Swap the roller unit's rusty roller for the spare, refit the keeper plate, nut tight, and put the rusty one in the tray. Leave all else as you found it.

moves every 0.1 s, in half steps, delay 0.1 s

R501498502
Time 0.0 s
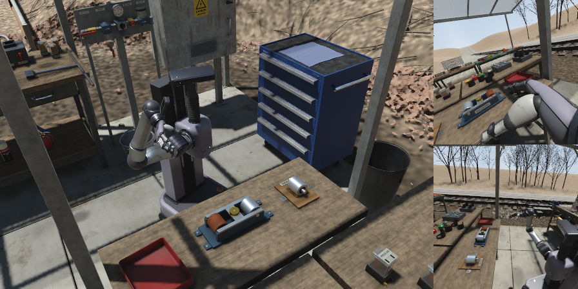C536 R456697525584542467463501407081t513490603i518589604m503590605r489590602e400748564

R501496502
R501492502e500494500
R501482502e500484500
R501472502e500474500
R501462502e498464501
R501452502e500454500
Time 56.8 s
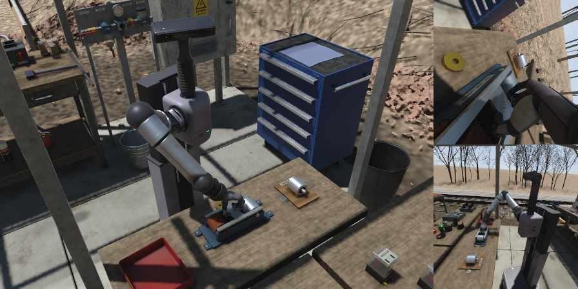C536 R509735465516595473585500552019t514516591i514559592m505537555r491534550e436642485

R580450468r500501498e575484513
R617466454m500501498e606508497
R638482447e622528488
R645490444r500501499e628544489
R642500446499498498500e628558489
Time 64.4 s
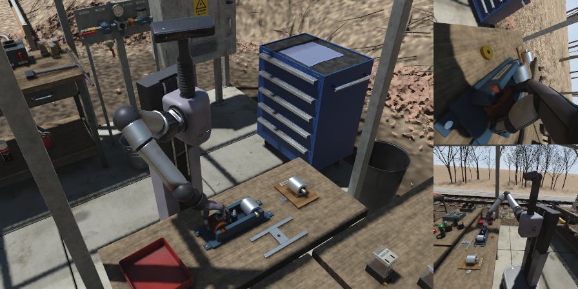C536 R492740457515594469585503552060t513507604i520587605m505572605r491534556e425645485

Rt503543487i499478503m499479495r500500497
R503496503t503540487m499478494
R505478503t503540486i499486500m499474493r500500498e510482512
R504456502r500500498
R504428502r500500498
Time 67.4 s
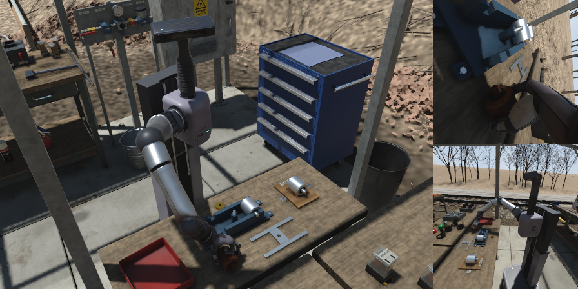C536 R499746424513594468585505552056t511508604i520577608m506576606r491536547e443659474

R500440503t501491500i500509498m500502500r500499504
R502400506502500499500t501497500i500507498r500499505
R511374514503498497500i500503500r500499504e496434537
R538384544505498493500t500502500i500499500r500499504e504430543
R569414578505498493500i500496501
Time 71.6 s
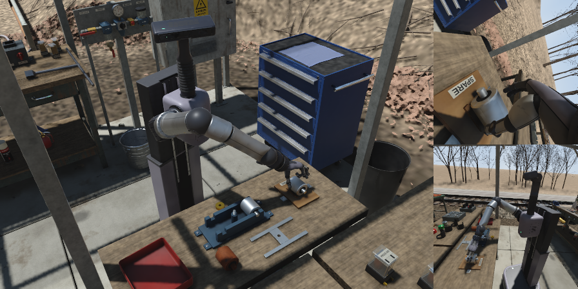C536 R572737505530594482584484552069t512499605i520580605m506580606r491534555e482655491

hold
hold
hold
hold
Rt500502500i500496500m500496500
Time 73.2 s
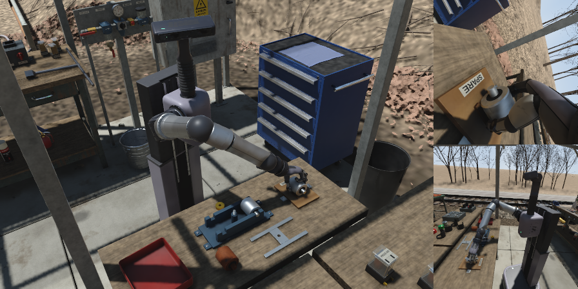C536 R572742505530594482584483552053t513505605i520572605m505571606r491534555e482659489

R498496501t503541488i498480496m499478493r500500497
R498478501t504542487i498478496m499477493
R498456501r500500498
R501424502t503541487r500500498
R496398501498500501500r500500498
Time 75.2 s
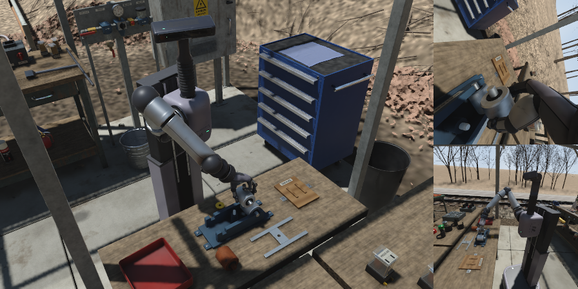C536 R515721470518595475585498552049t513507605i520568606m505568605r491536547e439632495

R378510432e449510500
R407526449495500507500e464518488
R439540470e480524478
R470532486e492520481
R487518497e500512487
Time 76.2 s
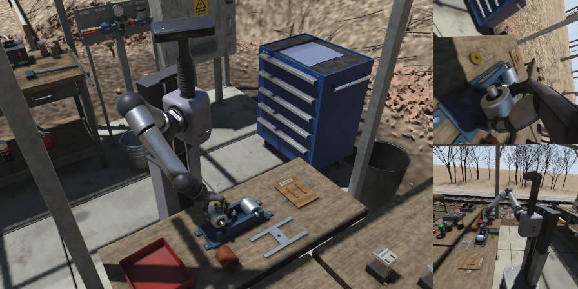C536 R492729457513595472585503552049t513507605i520568606m505568605r491536547e428636492

hold
R501488504
R501488507
hold
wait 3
R503504503
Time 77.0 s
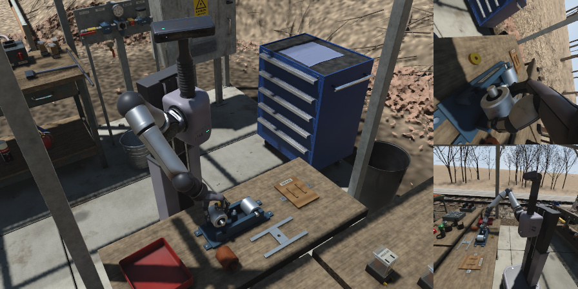C536 R492729457513595472585504552049t513507605i520568606m505568605r491536547e428636493

R504516505499500498500
R504526505t500543487
R504526505496500498500
R501524504
R501520504
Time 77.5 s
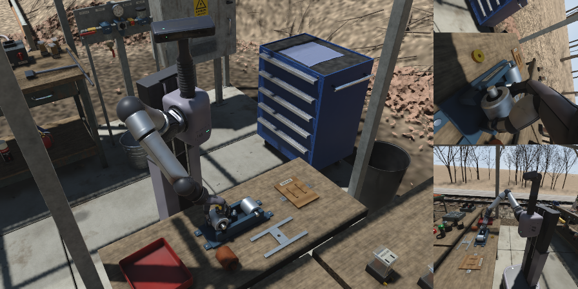C536 R493734457514595471585503552049t512507605i520568606m505568605r491536547e428639490

R501520504
R501522504
R500520503500500500500
R500518503
R501512504
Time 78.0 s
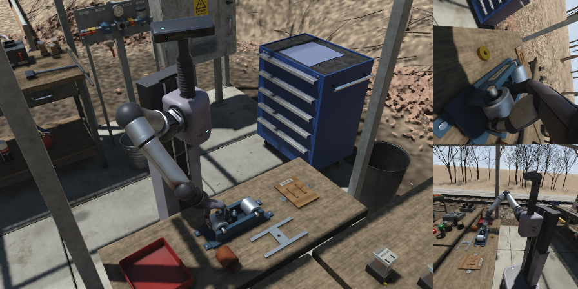C536 R493739457514595471585503552049t512507605i520568606m505568605r491536547e427642486

R501502504
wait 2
R501506502t501533493i499484498m500483496
Rt500512499i500495499m500494499
R501504502t500499500i500501500m500501500
R501502502t500499500i500503500m500502500
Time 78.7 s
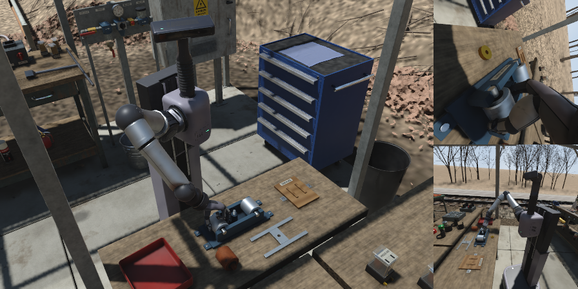C536 R493740457514594471585503552050t511505604i519568605m505568605r491536547e427644485

R501500502t500498500i500504500m500503500
R501494502t500497500i500505500m500504500
R500482503t501492499i500509500m500510500r500499503
R500466503t502496500i500506500m500507500r500498505
R500444503t502499500i500502500m501503500r500498506e507462533
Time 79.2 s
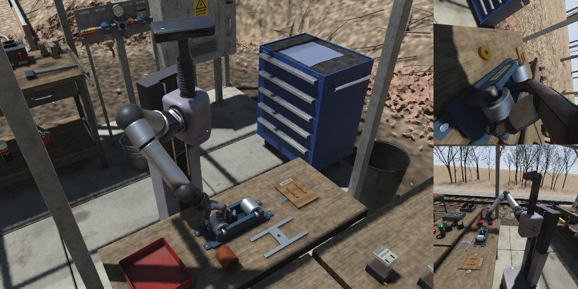C536 R493740457514595471585503552065t511499604i519577606m505577606r491535549e427644485

R501428502t501502501
R501426502t500503500r500500503
R501434502t500502500
R501456502
hold
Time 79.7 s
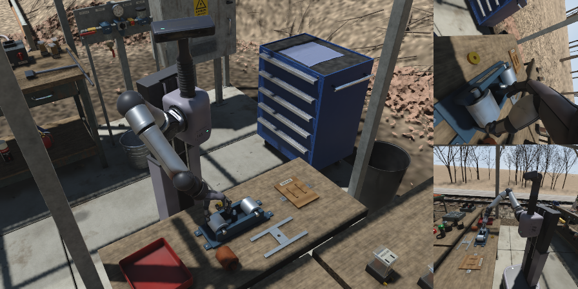C536 R493728457514595471585503552064t512501604i519577606m506578606r491534555e428636493

R501490502r500500501
hold
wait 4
R500500500
R502500499
hold
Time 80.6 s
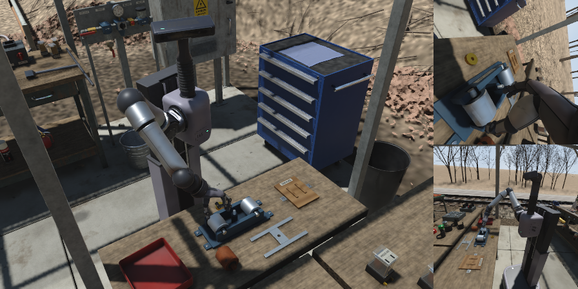C536 R493725457514595471585503552064t512501604i519577606m506578606r491534556e428634494

R503500500
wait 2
Ri500501500m500499500
Rt500497500i499504500m499489498
Rt500493500i496508500m498470485
Rt500490499i494510498m499464469
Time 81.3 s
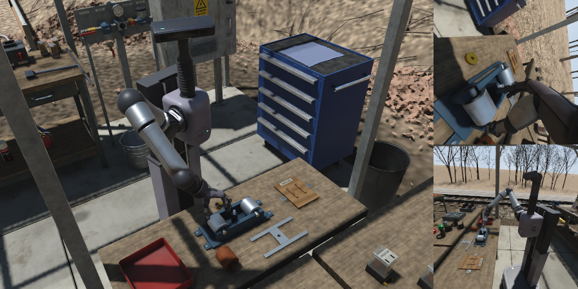C536 R493726457514595471585503552063t512501604i519578606m505575605r491534556e428635494

Rt501492499i495507498m501473461
Rt500495499
hold
hold
hold
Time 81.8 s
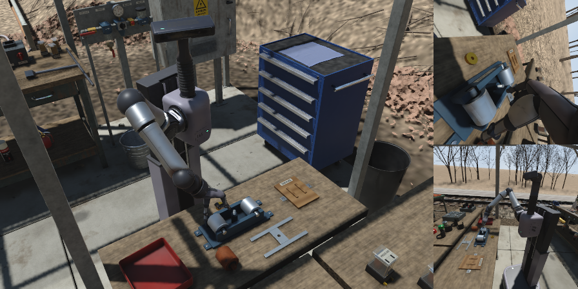C536 R493726457514595471585503552059t513490603i513587605m505537564r491534556e428635494

R522498498503500500500t500507501i499493499
R545498495505500503500t500511498i499488492
R584498489509500505500t500512494i500487489
R617498485513500507500t500512488i500490488
R640498482516500507500t500510489i500497494e631526474
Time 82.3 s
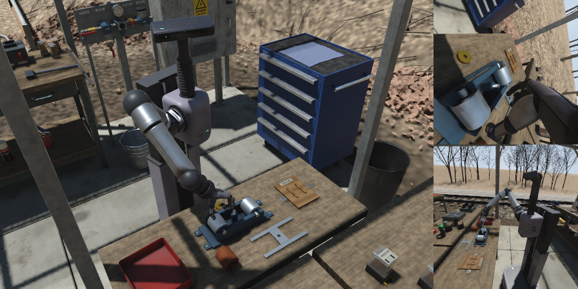C536 R498725456513595473585503552042t513501602i512574598m505537563r491534556e433635492

R650500481516500507500t500504494i500497497e640536479
R653500482518500506500t500502499e641548483
R654502483518500506500t500509500i501490497m500500498r500500498
R651512483519500508500t500501499i500500499m500500499r501500500
R642530485519502508500t500499498i500502500
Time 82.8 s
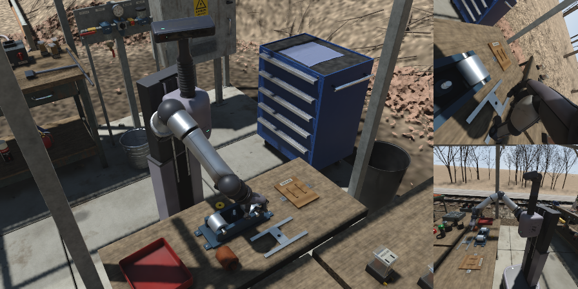C536 R529726451507599485585502552025t513513593i513564591m505537562r491534555e460642488

R610562490519502508500m500500501r500500501
R573588495518502506500
R537590498515500506500
R514576499
R504552499505500503500
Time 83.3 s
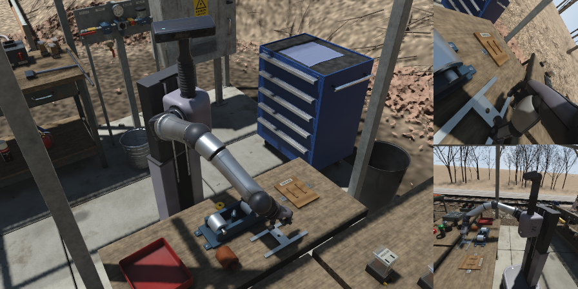C536 R547739450501600498585500552030t513510591i513568591m505537562r492534556e480664484

R501532502503500500500
hold
hold
hold
hold
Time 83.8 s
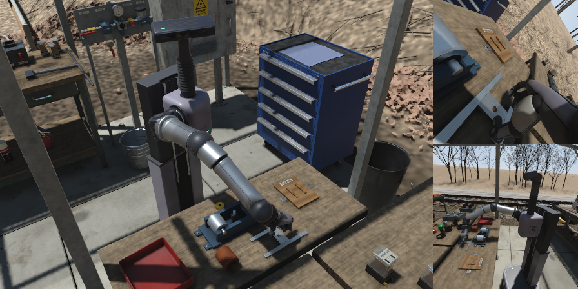C536 R547745450500600500585500552030t513510591i513568591m505537562r491534556e481671483

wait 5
R498514504498500501500
R498528504
R498538504
R501536502
R501528502
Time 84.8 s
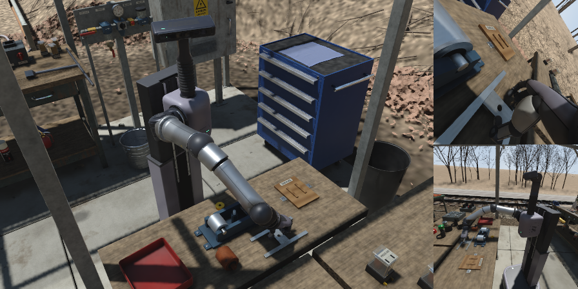C536 R547749450500600500585500552030t513510591i513568591m505537562r491534556e482672483

R500522503
hold
R500506503
hold
hold
hold
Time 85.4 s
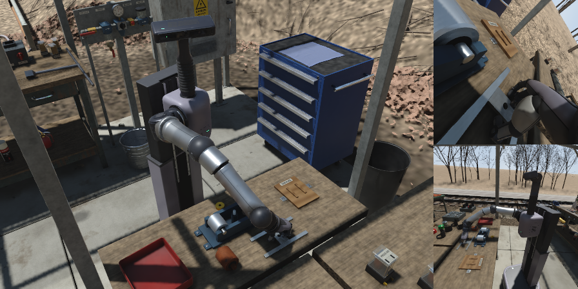C536 R547752450500600500585500552030t513510591i513568591m505537562r491534556e482676482

Rt500503500i500496500
Rt500505500
Ri501495501
Rt501505500i501495501
R500500503
Rt500498500i500495500
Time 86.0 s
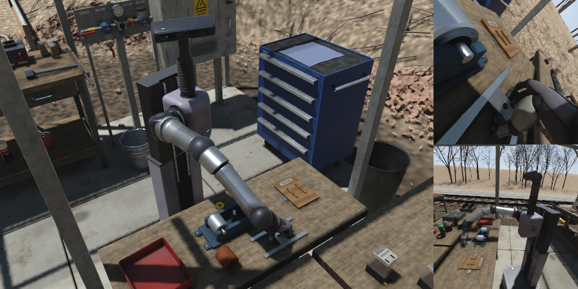C536 R547752450500600500585500552022t513514591i514562592m505537562r491534556e482676482

Ri500495500
Rt500503499i500495499m500500499r500500499
Rt501511497i502491496m500500497r500500497
Rt501516496i502487494
R500498503t501514497m500500497
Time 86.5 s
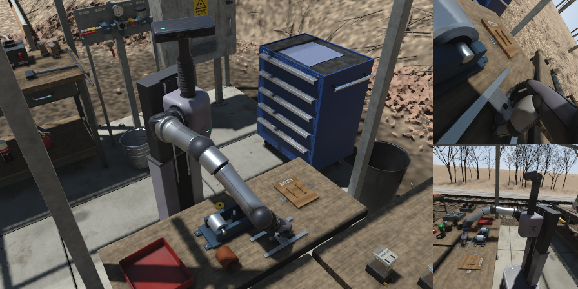C536 R547753450500600500585500552020t513515590i514559591m505537561r491534554e482676482

R500490503t501515496i502485494m500500497r500500498
R500480503i503485494r500500498
R501464502m500500497r500500498
R501444502
R500414503m500500498r500500498
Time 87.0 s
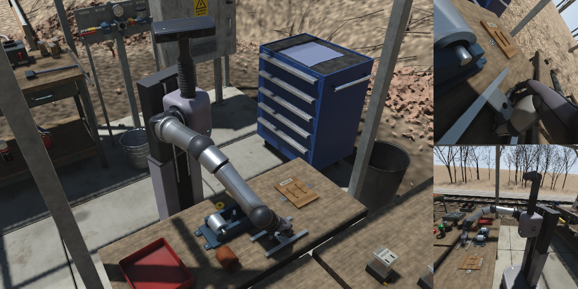C536 R547750450500600500585500552019t513516591i515559592m505537556r492534551e482674482

R497388505m500500498
R477380513e475408520
R451388525m500501498r500501498
R417420537
R390452548
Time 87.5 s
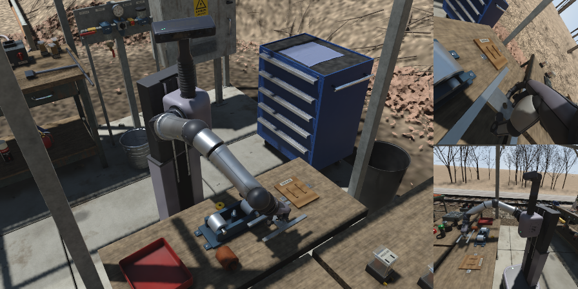C536 R543731451500600499585500552020t513516591i515560592m505537553r492535548e478660485

R373478557
R369492560t502514495r500501499
R370496562501502502500e400430522
R376502560e408444523
R403514548
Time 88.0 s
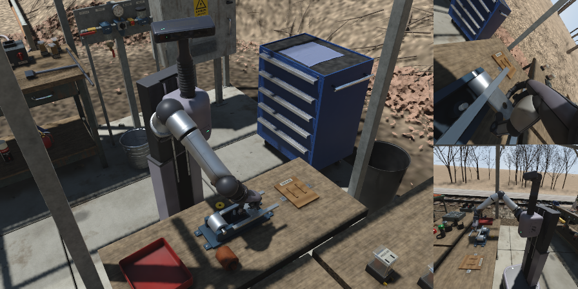C536 R521728460500600499586500552020t514516591i515559592m505538553r491536547e459642488

R434528533
R465526518
hold
hold
R498498504
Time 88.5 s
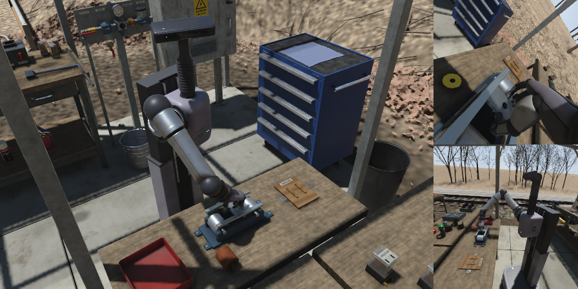C536 R508732466500600500586500551020t514516591i515559592m505538553r491536547e450638489

hold
hold
hold
R501500502
R503504500497500500500
R503508500
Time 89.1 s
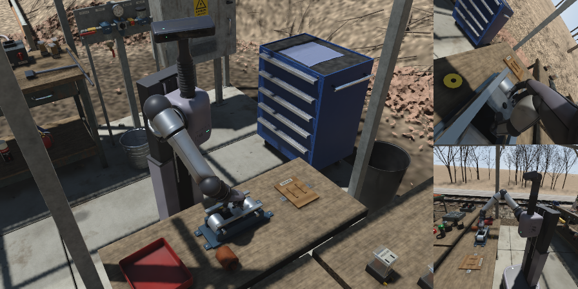C536 R508732466499600500586501551020t514516591i515559592m505538553r491536547e450638489

R503510500
R501510502
R501510502
R500510503
R500512503
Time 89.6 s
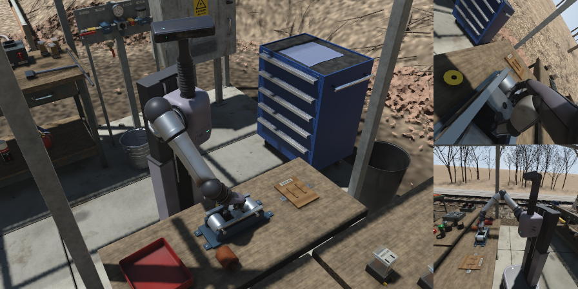C536 R508735466499600499586501551020t514516591i515559592m505538553r491536547e450640488

R500510503
R501510504
R501510504
R500508503
R500504503
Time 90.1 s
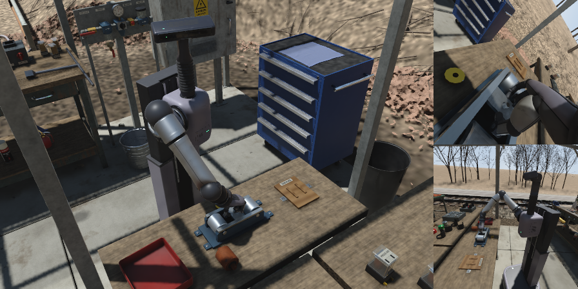C536 R508738466499600499586501551020t514516591i515559592m505538553r491536547e450641486

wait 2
R501500502t501510496i501489495
Rt500503499i500496499
R501498502t500499500i500501500
R500494503t500497500i500502500
R500472503t499496500i500503500
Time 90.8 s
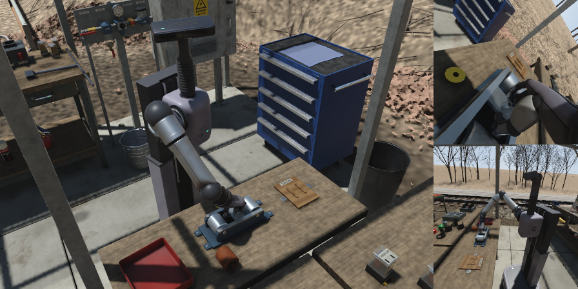C536 R508739466500600499586501551021t514516591i515560592m505538553r491536547e451642486

R495452509t499496500i500505500
R478444539t498495500i499507500m500499504r500499504
R457454574500498500500t498498499i498505499m500498506r500498505e454448551
R440474603t499499499m500499506r500498506e438450553
R432498612t501500499m500500505r500499505e436462545
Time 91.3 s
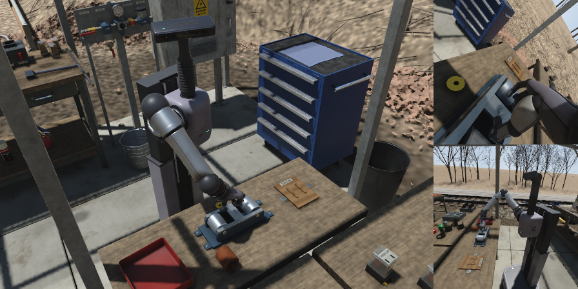C536 R506732470500600499586501551030t512510591i514568592m505537556r492535550e447636491

R440534598t501500500e446492510
R458566572m500500502r500500502e464522475
R477576542e485538456
R491568520m500500501e496542454
R498546510e501532466
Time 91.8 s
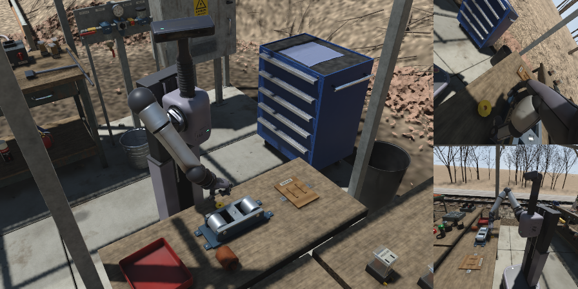C536 R495738487500600499586501552030t513510591i513568591m505536562r492534555e437635492

R499530506e502522477
Re501512489
hold
hold
hold
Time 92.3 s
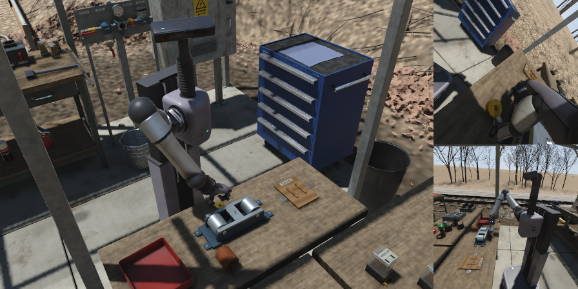C536 R495745488500600499586501552030t513510591i513568591m505536562r492534555e437639487

hold
hold
R501500502
hold
R503500500
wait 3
R503514503502500499500
R504528502
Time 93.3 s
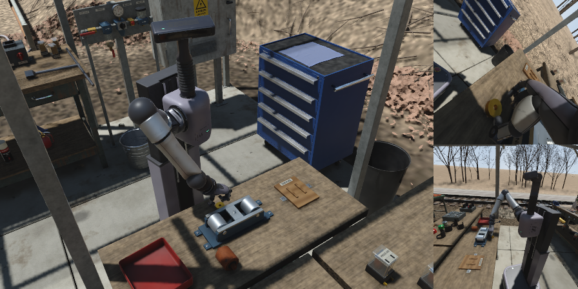C536 R495745488500600499586501552030t513510591i513568591m505536562r492534555e438640487

R504538502503500497500
R503538500
R503530500
R501522502500500500500
hold
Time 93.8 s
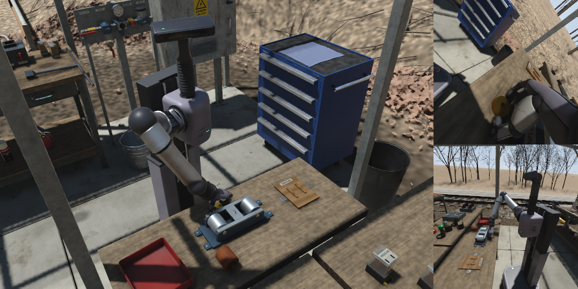C536 R495751488501600501586499552030t513510591i513568591m505536562r492534555e438645482

hold
R501502502
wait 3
Rt501505500i501495500
hold
Ri501495500
